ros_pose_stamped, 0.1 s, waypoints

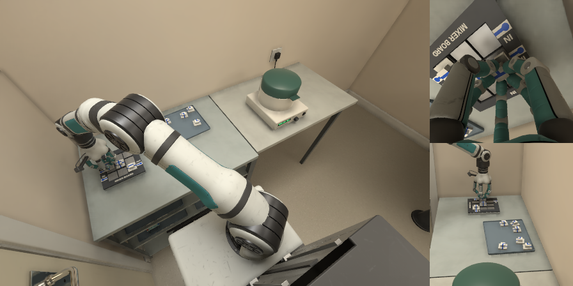R 617 363 63, -2 0 -100, 100 1 -2, 18, tips 0 -19 147, 16 -5 146, 9 13 146, -9 13 146, -16 -5 146. Base. Camera 7 153 790, 52 -29 -80, -49 -87 0
pose: {position: {x: 0.6173, y: 0.3632, z: 0.0626}, orientation: {x: -0.703, y: -0.711, z: 0.005, w: 0.006}}
gripper: {position: 0.0183}
thumb: {thumb_x: 0.0000, thumb_y: -0.0188, thumb_z: 0.1466}
index: {index_x: 0.0159, index_y: -0.0051, index_z: 0.1462}
middle: {middle_x: 0.0092, middle_y: 0.0134, middle_z: 0.1458}
ring: {ring_x: -0.0094, ring_y: 0.0134, ring_z: 0.1459}
little: {little_x: -0.0163, little_y: -0.0051, little_z: 0.1463}
base: {forward: 0.0000, left: 0.0000, turn_left: 0.000}

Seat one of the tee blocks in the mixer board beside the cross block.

pose: {position: {x: 0.6178, y: 0.3624, z: 0.0429}, orientation: {x: -0.703, y: -0.711, z: 0.009, w: 0.009}}
gripper: {position: 0.0049}
thumb: {thumb_x: 0.0000, thumb_y: -0.0198, thumb_z: 0.1466}
index: {index_x: 0.0149, index_y: -0.0051, index_z: 0.1462}
middle: {middle_x: 0.0092, middle_y: 0.0124, middle_z: 0.1458}
ring: {ring_x: -0.0094, ring_y: 0.0124, ring_z: 0.1459}
little: {little_x: -0.0153, little_y: -0.0051, little_z: 0.1463}
base: {forward: -0.0003, left: 0.0005, turn_left: 0.000}
